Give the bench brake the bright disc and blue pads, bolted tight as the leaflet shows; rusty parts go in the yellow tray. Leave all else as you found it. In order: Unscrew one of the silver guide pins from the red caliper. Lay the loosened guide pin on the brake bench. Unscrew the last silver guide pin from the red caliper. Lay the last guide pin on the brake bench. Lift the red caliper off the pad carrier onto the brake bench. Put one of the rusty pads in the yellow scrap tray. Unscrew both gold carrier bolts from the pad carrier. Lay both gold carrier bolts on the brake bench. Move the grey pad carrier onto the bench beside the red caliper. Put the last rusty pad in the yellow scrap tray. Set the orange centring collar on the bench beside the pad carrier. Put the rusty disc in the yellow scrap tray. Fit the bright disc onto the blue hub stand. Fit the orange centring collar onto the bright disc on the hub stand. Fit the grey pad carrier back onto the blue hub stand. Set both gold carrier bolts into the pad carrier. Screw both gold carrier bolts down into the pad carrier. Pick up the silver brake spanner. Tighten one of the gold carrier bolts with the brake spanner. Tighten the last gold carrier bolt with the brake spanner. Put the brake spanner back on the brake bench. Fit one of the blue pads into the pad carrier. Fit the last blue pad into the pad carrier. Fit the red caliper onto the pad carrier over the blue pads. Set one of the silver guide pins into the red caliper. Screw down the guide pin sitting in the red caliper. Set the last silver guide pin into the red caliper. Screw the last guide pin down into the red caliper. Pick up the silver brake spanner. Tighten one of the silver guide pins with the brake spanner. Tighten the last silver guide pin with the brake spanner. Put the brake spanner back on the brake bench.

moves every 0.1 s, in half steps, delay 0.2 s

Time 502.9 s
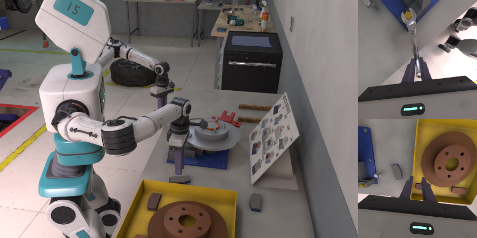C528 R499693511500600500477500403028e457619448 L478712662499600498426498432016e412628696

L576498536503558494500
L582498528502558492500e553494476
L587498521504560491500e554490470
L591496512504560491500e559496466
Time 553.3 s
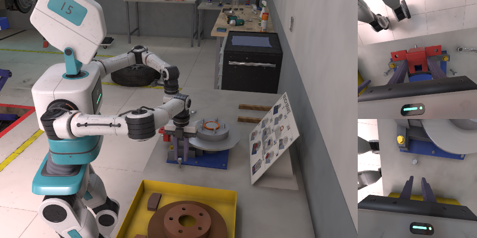C528 R501706548500600500598500478027e468627480 L489699610499600500520500598064e448630673

L508492498
L518496495501502502500
L526494493
L530492493
L535490492
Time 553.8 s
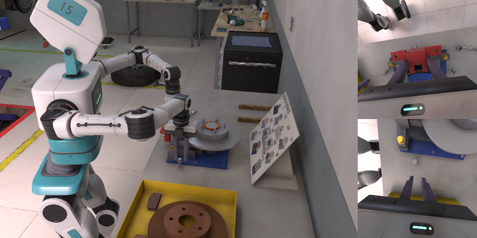C528 R501706548500600500598500478027e468627480 L491700610499600501520500598064e450631671

L535490492
L532488492
L528488494
L522490495499500498500
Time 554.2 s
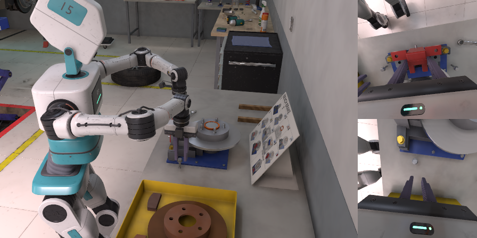C528 R501706548500600500598500478027e468627481 L499700608498600501520500598064e453631667

L516490496
hold
hold
hold
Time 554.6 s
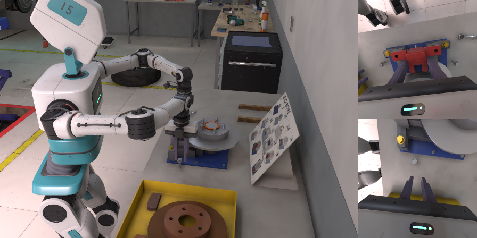C528 R501706548500600500598500478027e468627481 L504700608499600500520500598064e455631664

hold
L500490500499498498500
L500490500
L498494501
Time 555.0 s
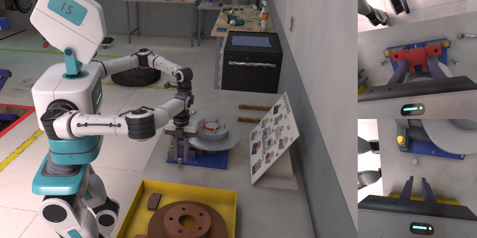C528 R501706548500600500598500478027e468627481 L504700607499600500521500598064e455631664

L498500501
hold
L497508499499500498518
hold
